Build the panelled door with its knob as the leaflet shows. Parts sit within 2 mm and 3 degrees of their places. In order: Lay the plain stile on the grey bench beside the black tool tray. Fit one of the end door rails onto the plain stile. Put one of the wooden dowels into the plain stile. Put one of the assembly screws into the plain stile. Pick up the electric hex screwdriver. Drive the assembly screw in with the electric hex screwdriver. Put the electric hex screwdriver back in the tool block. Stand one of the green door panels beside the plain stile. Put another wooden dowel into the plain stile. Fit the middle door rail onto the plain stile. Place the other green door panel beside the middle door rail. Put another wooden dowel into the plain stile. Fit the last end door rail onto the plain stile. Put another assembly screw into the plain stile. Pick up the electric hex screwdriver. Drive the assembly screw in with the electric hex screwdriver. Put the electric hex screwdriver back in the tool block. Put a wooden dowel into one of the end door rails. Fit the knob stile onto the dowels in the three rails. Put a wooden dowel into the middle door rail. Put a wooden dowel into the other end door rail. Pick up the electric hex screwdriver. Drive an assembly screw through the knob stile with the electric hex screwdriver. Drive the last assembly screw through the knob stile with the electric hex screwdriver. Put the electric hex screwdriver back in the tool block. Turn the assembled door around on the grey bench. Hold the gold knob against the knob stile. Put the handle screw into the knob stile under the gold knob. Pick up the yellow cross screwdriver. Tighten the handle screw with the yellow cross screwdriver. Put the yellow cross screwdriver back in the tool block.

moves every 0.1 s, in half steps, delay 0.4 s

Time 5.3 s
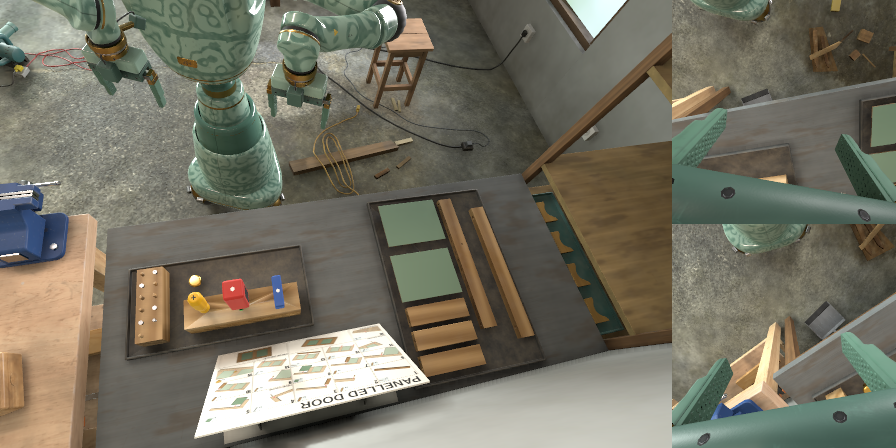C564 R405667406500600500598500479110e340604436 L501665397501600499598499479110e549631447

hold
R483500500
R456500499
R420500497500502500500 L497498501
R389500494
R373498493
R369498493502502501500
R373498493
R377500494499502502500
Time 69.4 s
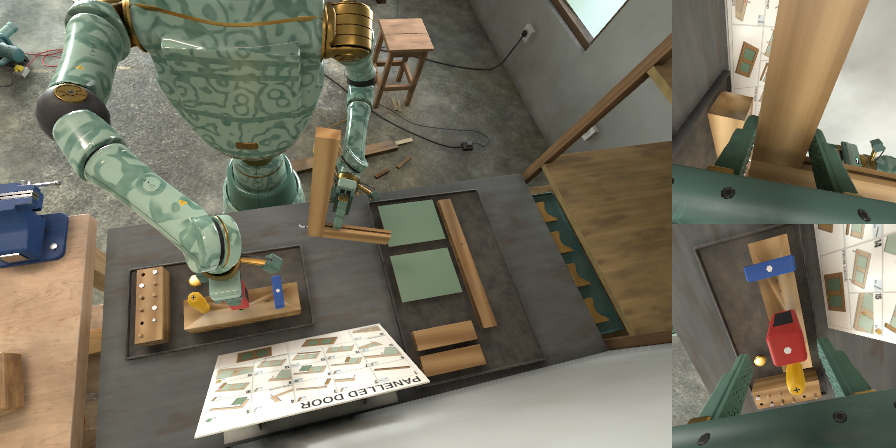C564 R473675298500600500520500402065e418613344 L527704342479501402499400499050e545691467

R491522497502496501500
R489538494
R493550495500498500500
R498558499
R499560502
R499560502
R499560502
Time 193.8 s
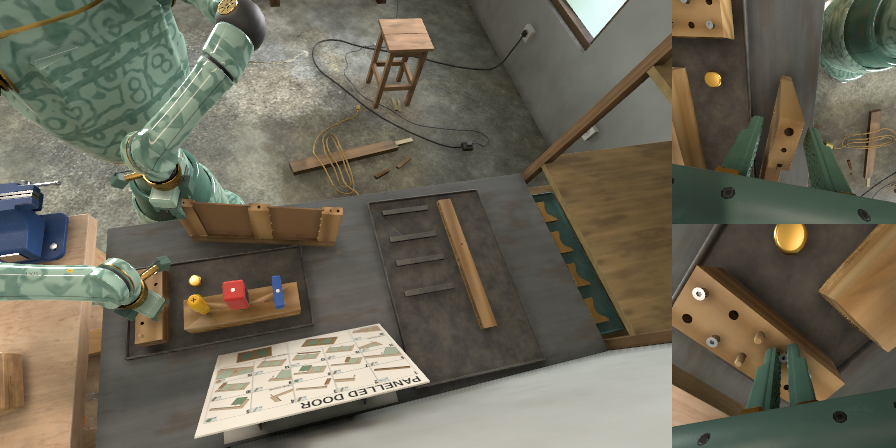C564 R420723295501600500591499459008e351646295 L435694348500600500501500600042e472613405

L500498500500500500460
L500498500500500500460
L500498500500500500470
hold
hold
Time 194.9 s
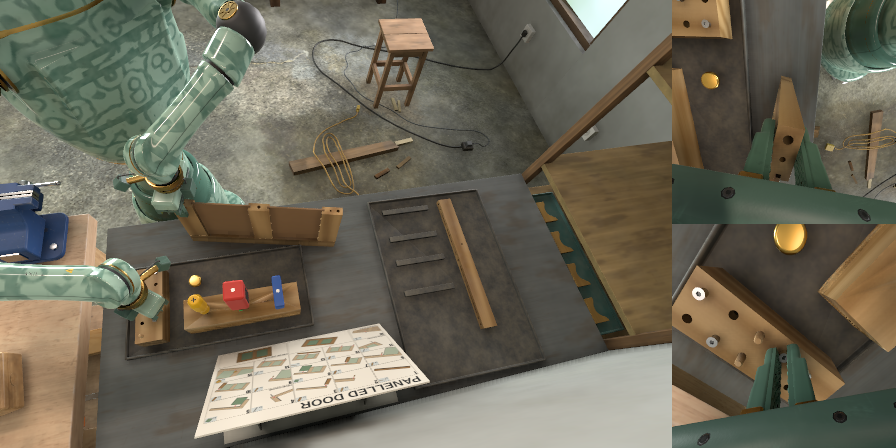C564 R420723295501600500591499459008e351646295 L435695348500600500501500600019e472614405

L562406499499498532500
L566404494499496533500
L563404491500494536500
L559398483499490538500
L554394479498484542500
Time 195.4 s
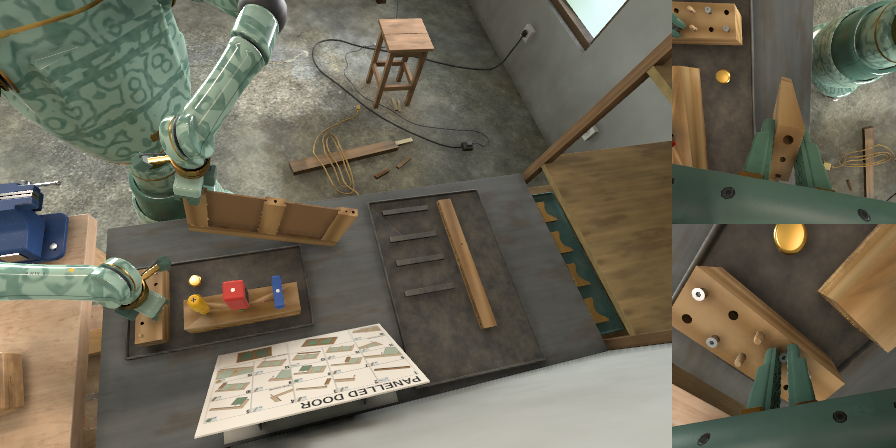C564 R420723295500600500591500459008e351646295 L446677348479598500501501600019e482610414

L547396481495478543500
L543404488493474542500
L538416501492472540500
L539432516491470537500
L538452535488470538500
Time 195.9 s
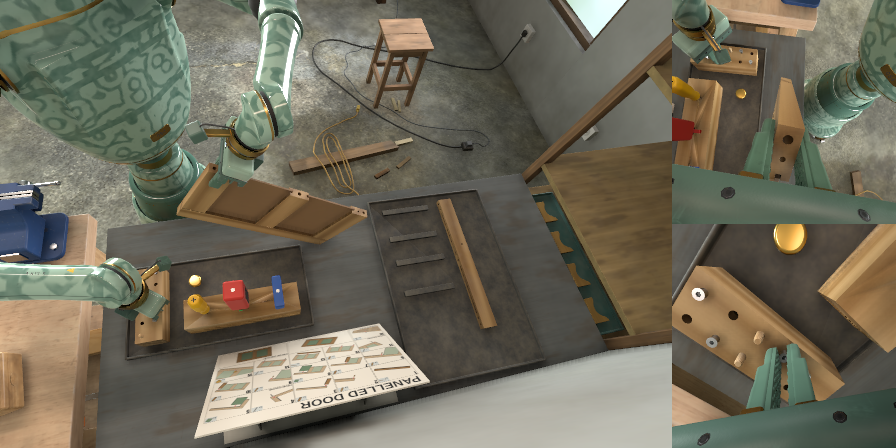C564 R420723295500600500591500459008e351646295 L462651344445583495492500600019e486608419

L542466553486472540500
L552484569486476540500
L561500579484480539500
L570518578483484534500
L577530575484490533500
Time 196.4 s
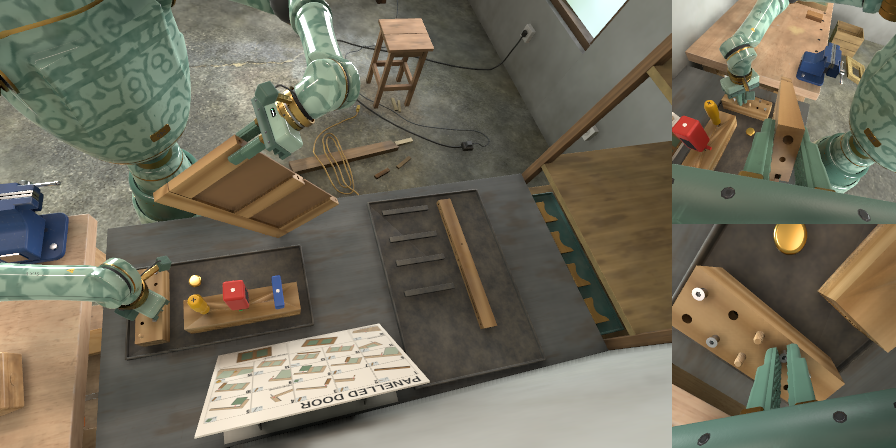C564 R420723295500600500591500459008e351646295 L472634348421554470465501594019e495613431

L583538564485496529500
L582536555484498528500e497540509
L572530543485500524500e493528489
L554522532489500519500e495520479
L536516519493500514500e495516479
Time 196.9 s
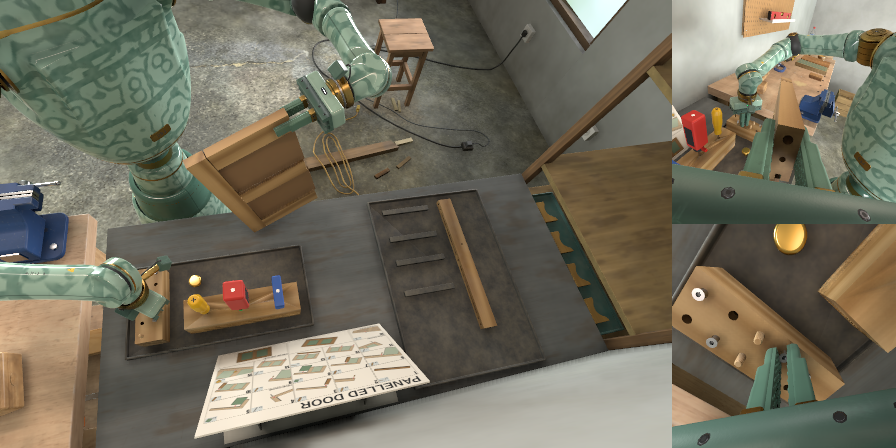C564 R420723295500600500591500459008e351646295 L491637367415521452451500587019e504630457

L520508509495500509500e495510483
L508502503e496506488
Le498502495
hold
hold
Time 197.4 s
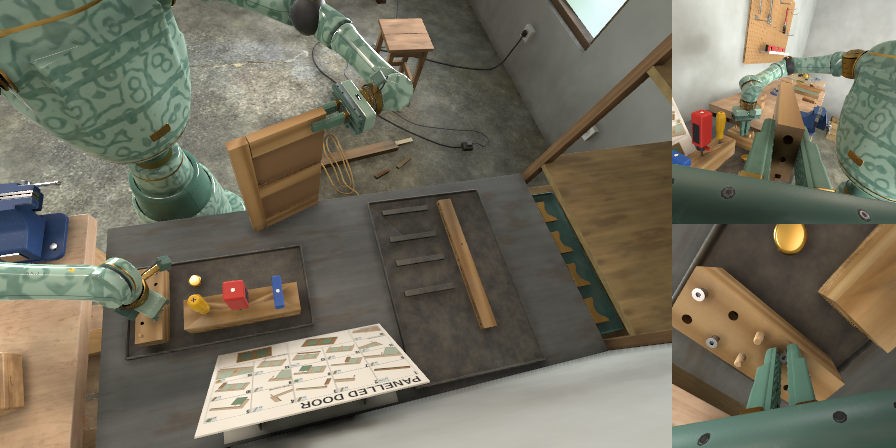C564 R420723295500600500591500459008e351646295 L506644376413502450450500587019e503637456

L498498499499500504500
hold
R498492499
R498472499
R498446499
R497430501
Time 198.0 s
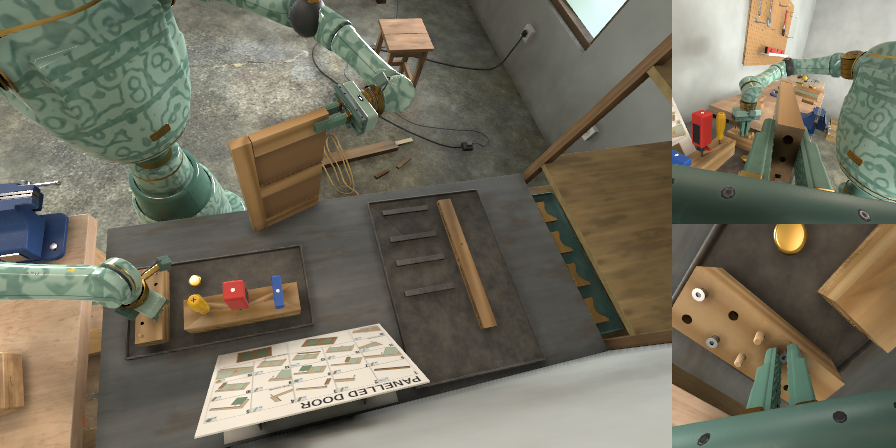C564 R420723295500600500591500459008e351646295 L507645377413501451451500587019e503638454

R502424513506506502500
R510424538515514505500
R521422565527526508500
R532418588538540507500
R540414595542548500500
